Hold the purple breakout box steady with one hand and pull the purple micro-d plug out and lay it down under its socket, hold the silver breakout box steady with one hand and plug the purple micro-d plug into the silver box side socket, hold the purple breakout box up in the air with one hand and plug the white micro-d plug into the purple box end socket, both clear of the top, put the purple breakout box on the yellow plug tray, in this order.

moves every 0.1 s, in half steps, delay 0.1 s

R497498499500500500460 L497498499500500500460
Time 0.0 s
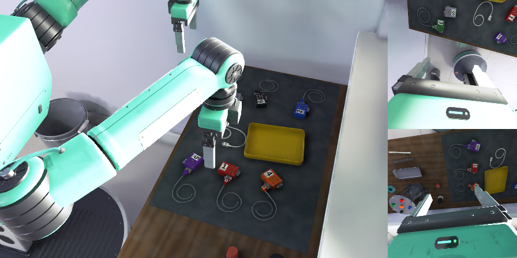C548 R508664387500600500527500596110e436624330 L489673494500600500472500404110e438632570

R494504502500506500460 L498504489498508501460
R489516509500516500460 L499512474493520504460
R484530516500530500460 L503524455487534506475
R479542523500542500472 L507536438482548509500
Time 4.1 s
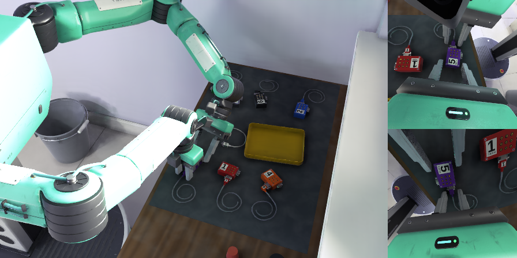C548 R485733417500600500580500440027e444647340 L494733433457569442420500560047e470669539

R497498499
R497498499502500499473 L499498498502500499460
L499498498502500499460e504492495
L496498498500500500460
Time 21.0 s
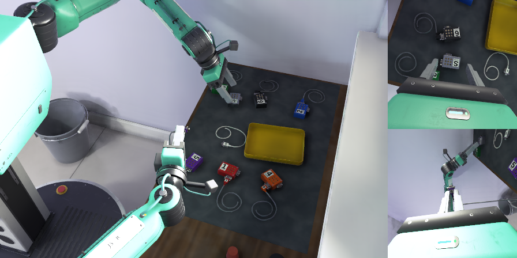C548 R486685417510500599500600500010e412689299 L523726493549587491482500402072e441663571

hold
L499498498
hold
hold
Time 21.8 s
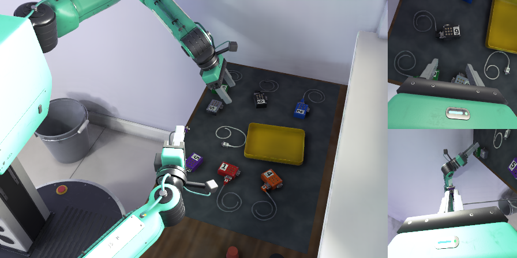C548 R486685417510500599500600500010e412689299 L521726492549587489479500402072e441663571

L442494474500526500500
L446498476500524500500
L455500479500518500500
L467504486500514500500
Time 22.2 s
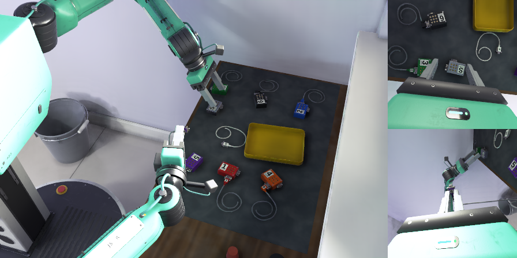C548 R486685417510500599500600500010e412689299 L509725486546587481461500408072e436662575

L477504491500510500500
L487502494
hold
hold
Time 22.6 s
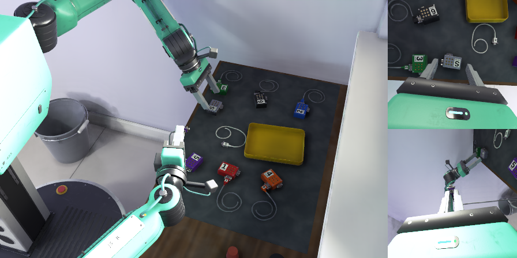C548 R486685417510500599500600500010e412689299 L506726485545587479457500410072e435662575

hold
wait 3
L499512498500502500489
L501524497
L499526498
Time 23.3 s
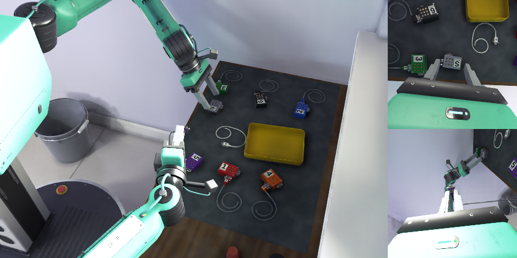C548 R486685417510500599500600500010e412689299 L507728485545587478457500410061e435662575

L496518498
L496510498
hold
hold
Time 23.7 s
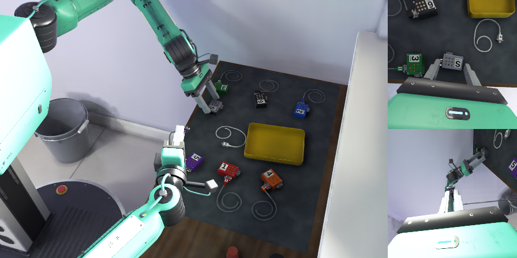C548 R486685417510500599500600500010e412689299 L507732485545587478457500410061e436664575

L498498501500500500460
L498496501500500500460
L499496498500500500460
L499498498500500500490
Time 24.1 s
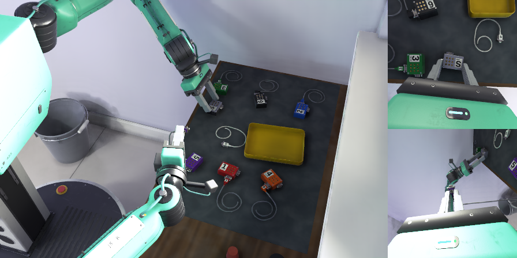C548 R486685417510500599500600500010e412689299 L507731485545587478457500410049e436663575

L499500498500500500490
L497498499500500500490
L497498499500500500490
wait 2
R494508487488502493500 L497478492
R489518476477502487500 L496458483503504501500
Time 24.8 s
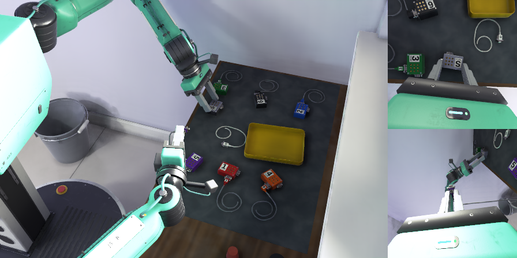C548 R485686417511502599501600498010e412687298 L507730485545587478457500410049e436663575

R485524467468502481500e490436466 L495450470507518503500
R481530464462502479500 L492456459511530505500
R483534461458502477500 L490458442513544508500e548492468
R483534461457500478500 L488458424515554512500e566488454
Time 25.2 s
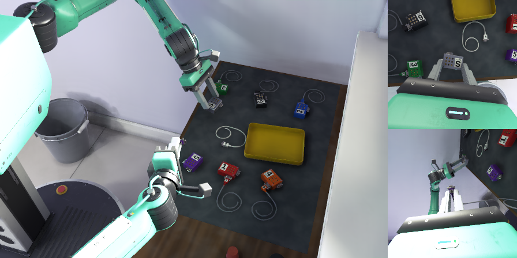C548 R483691411514522597513596476010e410677293 L506722479539589477444503417049e439662573

R485534462458498480500 L487464412515560512500
R485536462458496480500 L485472409514562510500
R485536462458494480500 L485478409508562509500
R485534462456492481500 L484482407506562508500
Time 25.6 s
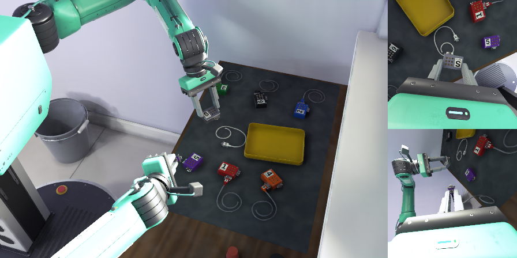C548 R480699403518548586528582449010e408662289 L503716461520594473414504450049e453661562

R487536466456492484500 L484490407503562508500
R487538466456490484500 L483494406500562507500
R488538464457488486500 L483496406497562507500e556508417
R490538466458488487500 L484500407496562508500e552508412
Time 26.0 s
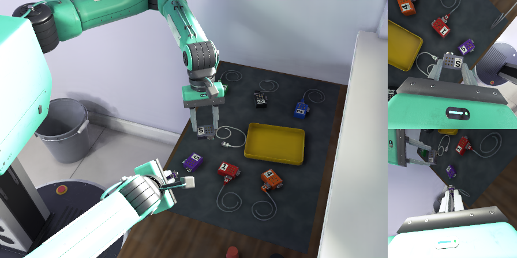C548 R478707396520570569540558429010e408647289 L500714441501595470400499493049e466662547

R492540469456486488500 L484506407493564507500e547516411
R493542468456486488500 L485512409490562507500e541522410
R496542472456484491500 L486516411486562504500
R498542475457484493500 L485522412484560506500
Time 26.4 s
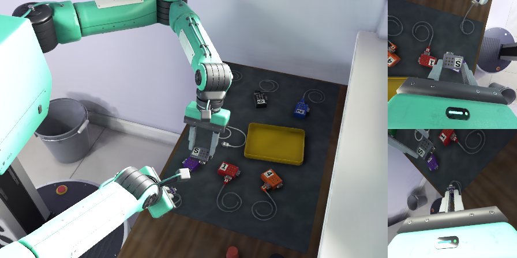C548 R476716389521586546552530420010e412636294 L498716422482593469408495538049e476664529

R506544479458484494500 L485530419482556505500
R510544486461484495500e550476561 L488536428480550506500
R518538498470488498500 L491538451483538504500
R522530507480492499500 L493536468489526502500
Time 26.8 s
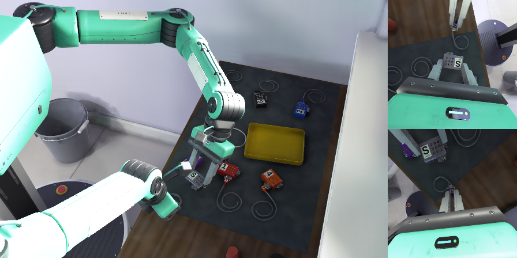C548 R478726385520595522562505422010e420629304 L495723406464588468430498571049e480673511

R523522513 L495532482494512499500
R520514516 L497528488
R512506511 L498520497
R503500505 L497512499500500500500
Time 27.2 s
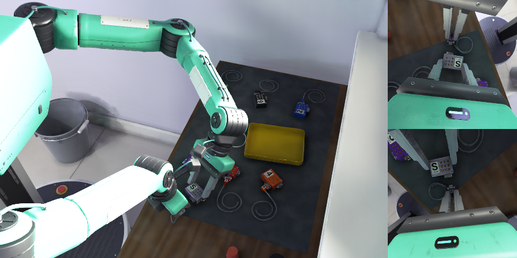C548 R483730388520597517564500423010e427630312 L495730402462587468436500577049e480679505

L498506501
L498504501
L498502501e503496493
hold
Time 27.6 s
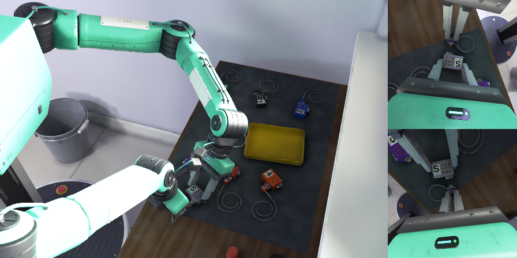C548 R483730388520596517564500423010e427631312 L495731402462586468436500577049e480679505

hold
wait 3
R501504504
R504510507498498501500
R506514508
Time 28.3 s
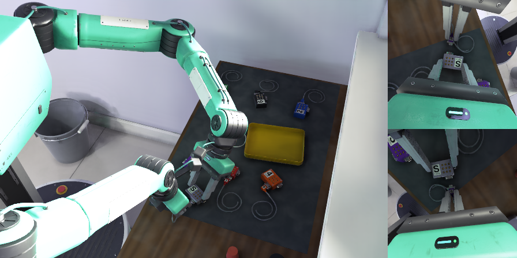C548 R484731388520596517564500423010e428631312 L495732402462587468436500577049e480678505

R506512508
R504506507
R503502505
hold
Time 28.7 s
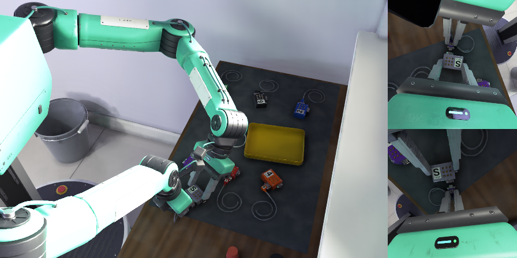C548 R485733390519597517564500424010e430633314 L495732402462586468436501577049e480678505

R499498503
hold
hold
hold
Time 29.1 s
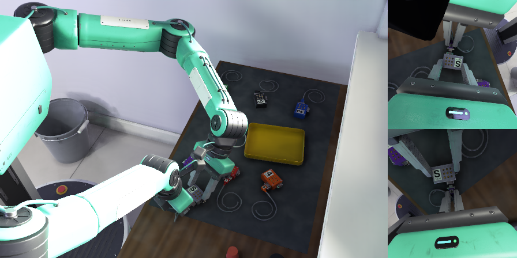C548 R485733390519597517564500424010e430633315 L495732402462586468436501577049e480678505

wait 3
R500498500
R501498502
R502498503
R502498503 L497500499
R503498505 L496500498
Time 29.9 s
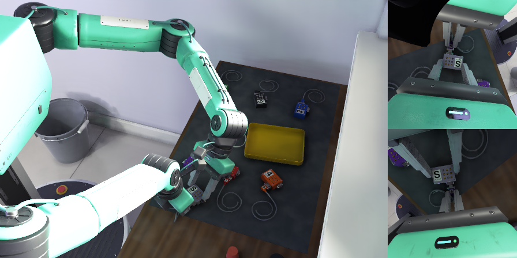C548 R486733390519597516564500424010e430633315 L495732402462586468436501577049e480678505

R504498507502500499500 L493500497
R507498507 L492500496498502501500
R508496509 L491500494
R508496509502500496500 L490500492498502504500
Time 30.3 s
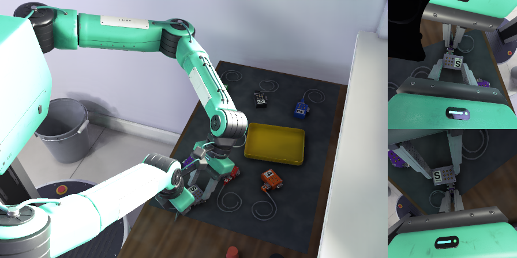C548 R486733391518597516564501423010e431633316 L495732402462587468436501577049e480678505

R508498509 L487500492
R508498509
hold
hold
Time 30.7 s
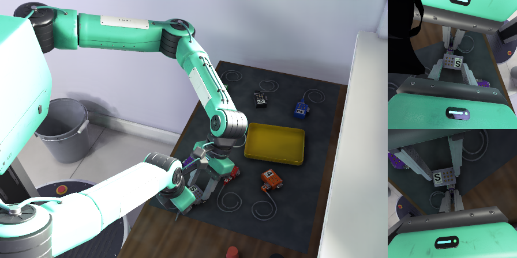C548 R487733391519597516564500423010e431633316 L495732402462587468436500577049e480678505

R503498505 L491500494
R502498503502500499500 L493500497499500503500
R498498501 L497502499500500500500
R496498498 L501502502
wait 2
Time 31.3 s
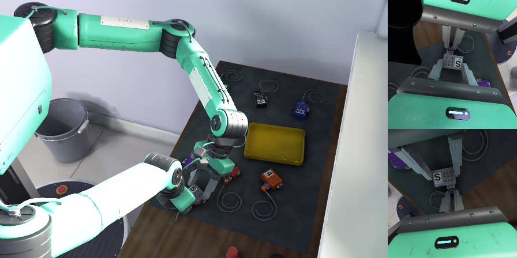C548 R487733391519597517564501423010e431634316 L495732402461586468437501577049e480679505

R496498498498500501500
L501502502502498499500
hold
hold
L499502503
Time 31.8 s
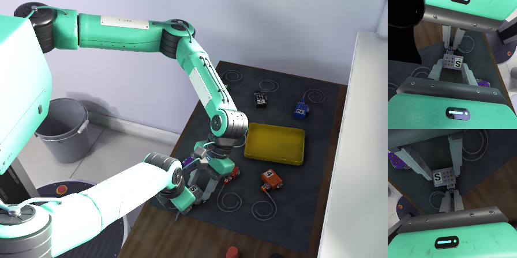C548 R487733391519597516564500423010e431633316 L495732402461586468436500577049e480679505

R497498499500500500510 L498502501
hold
hold
hold
R500494500 L498496501
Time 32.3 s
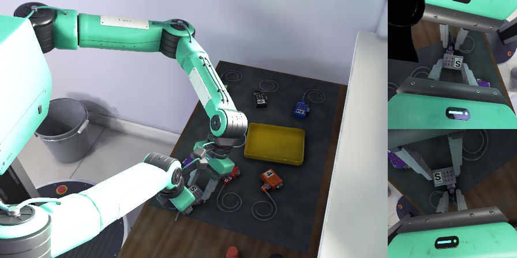C548 R487733391519597516564500423020e431633316 L495732402462587468436501577049e480679505

R496478498 L498476501
R494456494e487474492 L499450503503494501500
R485434488e477462484 L503424508508484497500
R479424483e469460475 L506412516512472497500
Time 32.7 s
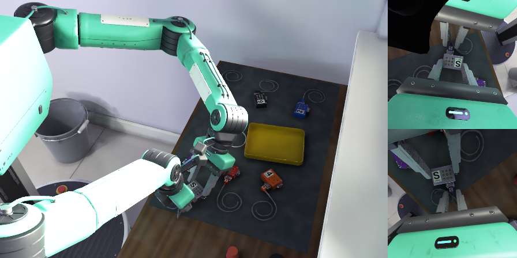C548 R486727390519597516564500423020e429631315 L495725402463587468433499575049e481676506

R476434478e467468472 L511404524514466496500
R475450476e470478472 L514404532514462496500
R477466479e475486476 L520404542512460497500
R483480485e482490483 L526408550512460497500
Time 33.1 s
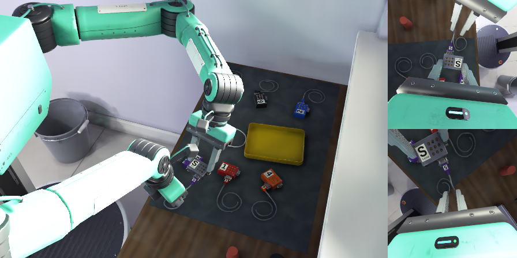C548 R481714385519597517564500423020e421622308 L499703409476592468414495552049e481661514

R490492492 L530418559511460495500
L534426569509458496500
R497498499 L535434575509458496500e480456554
L537442581507460496500e477460556
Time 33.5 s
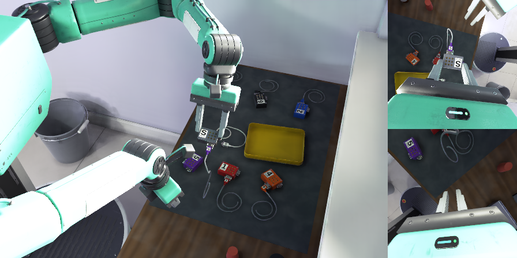C548 R480713384519597516564500423020e420621307 L505689421487594469404495527049e479653521

L538452583506460494500
L540460589506458494500
L540470593504458495500
L541478595502458496500
